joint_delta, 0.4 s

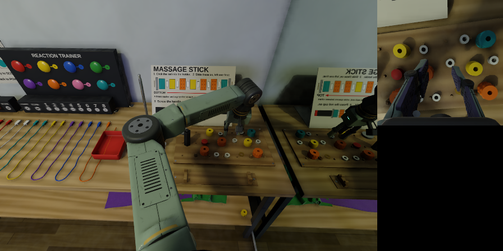R joints -38 87 86 90 106 87 125, 842 -58 77, 25 5 -97, 5 -100 -4, 44. Torso joints 616. Base. Head 11 42. Camera 239 17 623, 73 15 -67, 20 -98 0

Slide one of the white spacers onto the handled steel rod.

R538484513460517477505500 B500500500 E500500
